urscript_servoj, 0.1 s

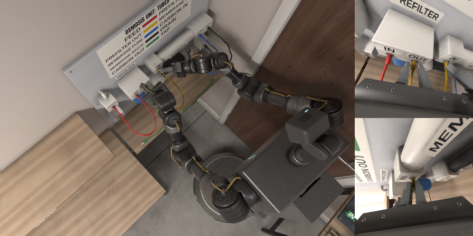R joints 48 -4 -19 81 -52 -48 -74, 701 60 1215, 63 65 -42, 4 -57 -82, 9. L joints 39 -3 -9 107 0 -102 -162, 665 176 1222, 71 -7 -71, 7 -98 16, 22. Torso joints 913. Base. Camera 195 398 2321, 23 -20 -95, -64 -77 1
servoj([0.8349, -0.0663, -0.3316, 1.4181, -0.9066, -0.8355, -1.2837]) # right
rq_move(234) # right
servoj([0.6847, -0.0497, -0.1648, 1.8721, 0.0045, -1.7759, -2.8213]) # left
rq_move(203) # left
set_torso([0.913])
set_base([0.000, 0.000, 0.0000])

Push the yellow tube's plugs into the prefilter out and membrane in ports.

servoj([0.8462, -0.0619, -0.3519, 1.3725, -0.8198, -0.8202, -1.3385]) # right
rq_move(255) # right
